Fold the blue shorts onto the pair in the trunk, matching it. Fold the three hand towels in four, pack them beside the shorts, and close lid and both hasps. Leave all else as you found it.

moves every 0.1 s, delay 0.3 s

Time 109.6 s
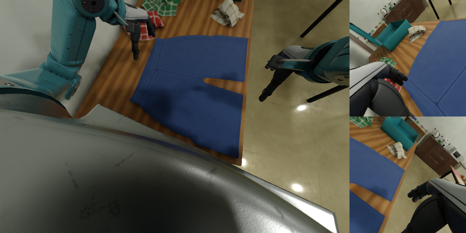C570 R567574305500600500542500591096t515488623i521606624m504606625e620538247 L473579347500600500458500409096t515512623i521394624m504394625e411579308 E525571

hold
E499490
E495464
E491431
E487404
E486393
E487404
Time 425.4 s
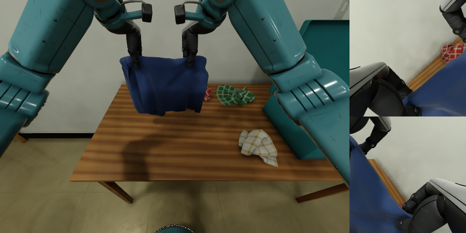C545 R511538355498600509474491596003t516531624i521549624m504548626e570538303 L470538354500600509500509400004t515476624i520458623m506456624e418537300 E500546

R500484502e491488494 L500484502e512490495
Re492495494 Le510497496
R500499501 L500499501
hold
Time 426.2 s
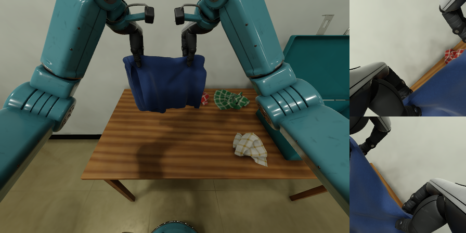C545 R511540361498600508474491596002t516531624i521549624m504548626e563544305 L470540361500600509500509400004t515476624i520458623m506456624e426544303 E500546

E500486
E500470
E500462
E500471
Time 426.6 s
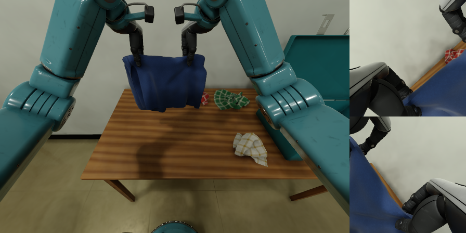C545 R511540361498600509474491596002t516531624i521549624m504548626e563543305 L470540360500600509500509400004t515476624i520458623m506456624e426544303 E500546

hold
hold
hold
hold
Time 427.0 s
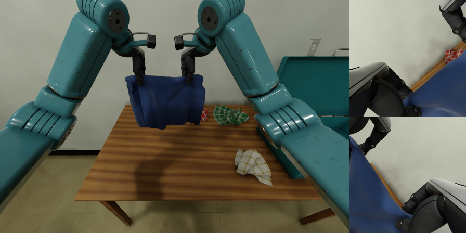C537 R511542359498600509474491596002t516531624i521549624m504548626e563546303 L469542359500600509500509400004t515476624i520458623m506456624e426547302 E500538

hold
hold
hold
hold
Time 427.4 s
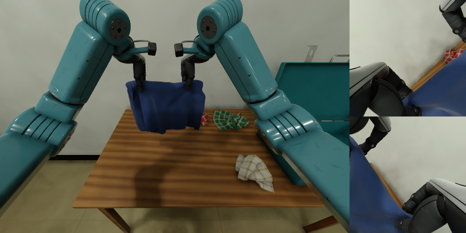C536 R511543359498600509474491596002t516531624i521549624m504548626e563546303 L469543358500600509500509400004t515476624i520458623m506456624e426547301 E500537

hold
hold
hold
hold
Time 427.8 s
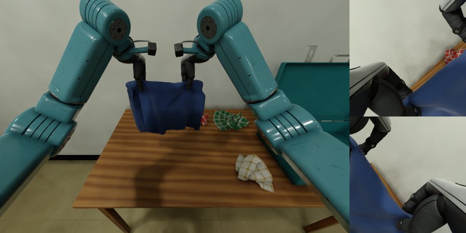C536 R511543359498600509474491596002t516531624i521549624m504548626e563546303 L469543358500600509500509400004t515476624i520458623m506456624e426547301 E500537

hold
hold
B501496500
B501490500
B500483500
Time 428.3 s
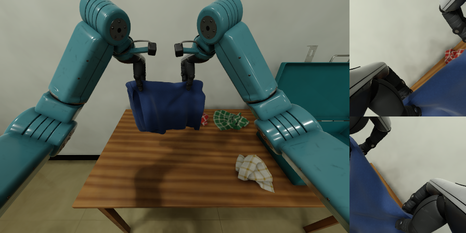C536 R511543359498600509474491596002t516531624i521549624m504548626e563546303 L469543358500600509500509400004t515476624i520458623m506456624e426547301 E500537

B500477500
B501471500
R501500500 B501466499
B501460499
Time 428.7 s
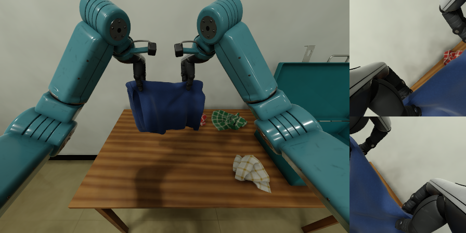C536 R511543359498600509474491596002t516531624i521549624m504548626e562546303 L469543358500600509500509400004t515476624i520458623m506456624e425547301 E500537

B501455500
B501451500
B502447500
B502443499
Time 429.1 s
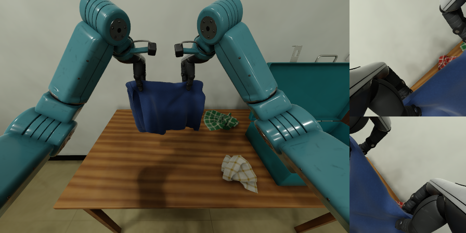C536 R511543359498600509474491596002t516531624i521549624m504548626e561546303 L470543358500600509500509400004t515476624i520458623m506456624e423547301 E500537

B502439499
B501435499
B502432500
B502430500
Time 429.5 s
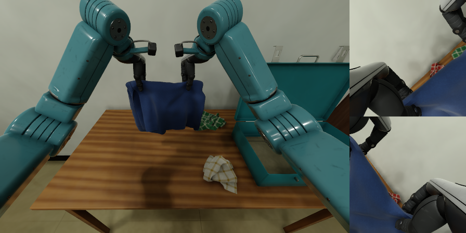C536 R511543359498600509474491596003t516531624i521549624m504548626e560546303 L470543358500600509500509400004t515476624i520458623m506456624e423547301 E500537

B502429499
B502428499
B502427500
B502427500
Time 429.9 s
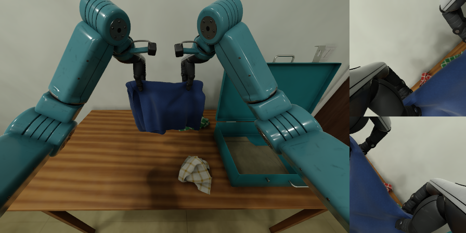C536 R511543359498600509474491596003t516531624i521549624m504548626e559546303 L469543358500600509500509400004t515476624i520458623m506456624e422547301 E500537

B502427499
B502428499
B502429499
B502431500
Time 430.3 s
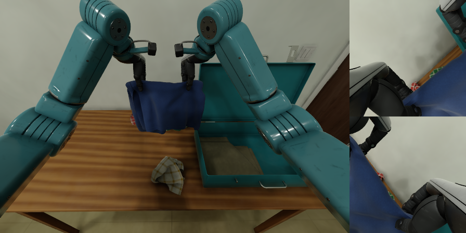C536 R511543359498600509474491596003t516531624i521549624m504548626e559546303 L469542358500600509500509400004t515476624i520458623m506456624e422547301 E500537

B501433500
B501436499
B502439499
B502443500
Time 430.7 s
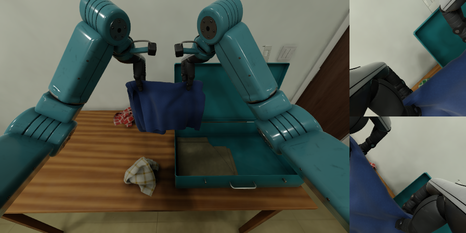C536 R511543359498600509474491596002t516531624i521549624m504548626e559546303 L469542358500600509500509400004t515476624i520458623m506456624e422547301 E500537

L499500501499500500500 B501447500
B501451499
B501456499
B501461500
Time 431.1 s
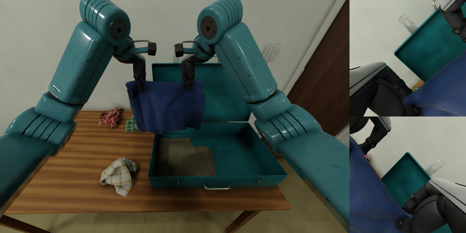C536 R511543359498600509474491596003t516531624i521549624m504548626e560546303 L469543358500600509500509400004t515476624i520458623m506456624e423547301 E500537

L499500500 B501467500
B501472500
B501478500
B501484500
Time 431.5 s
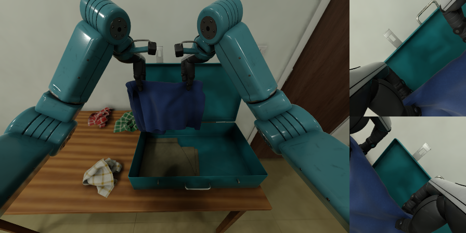C536 R511543359498600509474491596003t516531624i521549624m504548626e561546303 L469542358500600508500508400004t515476624i520458623m506456624e424547301 E500537

B500490500
hold
hold
hold
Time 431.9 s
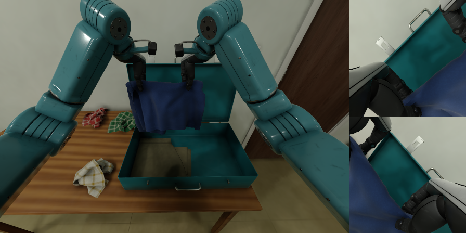C536 R511543359498600509474491596003t516531624i521549624m504548626e562546303 L469542358500600508500508400004t515476624i520458623m506456624e425547301 E500537

hold
hold
hold
hold
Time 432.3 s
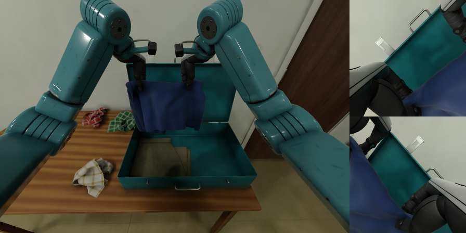C536 R511543359498600509474491596003t516531624i521549624m504548626e563546303 L470543358500600508500508400004t515476624i520458623m506456624e426547301 E500537

hold
E500502
E500512
E500523
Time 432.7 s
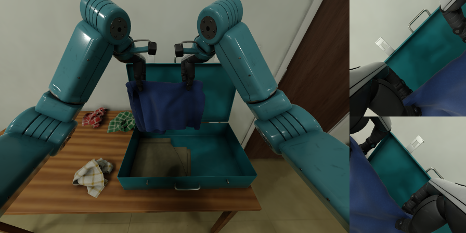C536 R511543359498600509474491596003t516531624i521549624m504548626e563546303 L470542358500600508500508400004t515476624i520458623m506456624e426547301 E500537

E500525
hold
hold
hold
